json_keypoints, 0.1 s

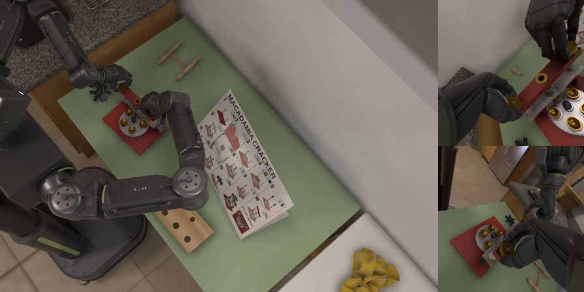R 430 -64 166, 0 0 -100, -29 96 0, 25, tips 11 19 105, 20 57 106, 5 57 106, -8 33 55, -18 33 50. L 419 79 165, 0 0 -100, -100 5 0, 25, tips 13 -19 105, 20 -57 105, 5 -57 105, -8 -34 55, -18 -33 50. Base. Camera 155 -612 1550, 25 21 -94, 74 -67 4
{"right": {"points": [429.4, -64.4, 285.8, 436.3, -85.7, 165.7, 423.2, -42.5, 165.8], "thumb": [11.4, 19.0, 105.0], "index": [20.4, 56.7, 105.7], "middle": [5.3, 56.7, 106.0], "ring": [-7.9, 33.4, 55.4], "little": [-17.8, 32.5, 49.8]}, "left": {"points": [418.6, 79.3, 285.1, 396.1, 80.5, 165.0, 441.4, 78.3, 165.1], "thumb": [12.9, -19.1, 104.6], "index": [19.7, -56.9, 105.3], "middle": [5.3, -57.2, 105.4], "ring": [-8.3, -33.8, 55.3], "little": [-17.8, -32.9, 49.8]}, "base": [0.0, 0.0, 0.000]}

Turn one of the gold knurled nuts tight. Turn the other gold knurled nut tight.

{"right": {"points": [428.3, -64.8, 285.7, 428.2, -79.4, 165.6, 428.7, -49.7, 165.7], "thumb": [12.9, 22.6, 104.4], "index": [20.3, 53.5, 105.6], "middle": [5.3, 54.8, 104.9], "ring": [-8.0, 33.3, 55.4], "little": [-17.4, 32.3, 48.9]}, "left": {"points": [418.5, 79.7, 285.6, 405.6, 84.7, 165.6, 431.6, 74.9, 165.6], "thumb": [13.8, -35.8, 100.1], "index": [19.2, -52.0, 103.8], "middle": [5.2, -50.1, 103.0], "ring": [-8.3, -33.8, 53.3], "little": [-17.8, -32.9, 48.3]}, "base": [0.0, -0.1, 0.000]}
